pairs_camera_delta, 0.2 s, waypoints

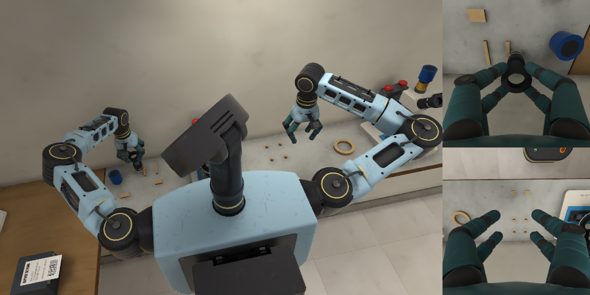R 262 -43 1046, 7 68 73, -98 18 -7, 42, tips 18 -29 131, 19 29 131, -19 29 131, -19 -29 131. L -349 32 1264, 6 61 79, -98 19 -7, 21, tips 19 19 130, 19 -19 130, -19 -18 130, -19 18 130. Base. Camera 1875, -8 -68 -73

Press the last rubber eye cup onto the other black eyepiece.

R: position x=+1 y=+0 z=+0 rotation rx=+0.4 ry=+0.0 rz=+0.2 grip=+1 thumb thumb_x=+0 thumb_y=+0 thumb_z=+0 index index_x=+0 index_y=+0 index_z=-1 middle middle_x=+0 middle_y=+0 middle_z=+0 ring ring_x=+0 ring_y=+0 ring_z=+0 | L: position x=+2 y=+16 z=+18 rotation rx=+3.1 ry=-0.7 rz=+0.3 grip=-15 thumb thumb_x=-1 thumb_y=-13 thumb_z=-5 index index_x=+2 index_y=+21 index_z=-9 middle middle_x=+2 middle_y=+21 middle_z=-10 ring ring_x=+2 ring_y=-21 ring_z=-9 | base forward=+0 left=+0 turn_left=+0.0
